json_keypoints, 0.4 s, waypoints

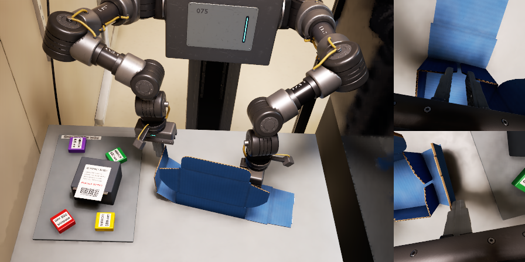R 483 -157 101, 2 11 -99, -16 -98 -11, 0. L 565 123 69, 4 1 -100, 99 -16 4, 23. Base. Camera 1313 -53 1191, -65 0 -76, -6 100 5
{"right": {"points": [481.6, -169.8, 220.2, 485.0, -147.1, 102.0, 481.8, -166.7, 99.8]}, "left": {"points": [560.3, 121.6, 189.1, 586.4, 119.3, 70.0, 543.7, 126.4, 68.4]}, "base": [0.0, 0.0, 0.000]}

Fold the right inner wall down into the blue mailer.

{"right": {"points": [482.6, -169.0, 217.7, 485.9, -146.3, 99.5, 482.7, -166.2, 97.3]}, "left": {"points": [560.8, 122.4, 183.0, 586.6, 120.2, 63.8, 543.4, 127.5, 62.4]}}
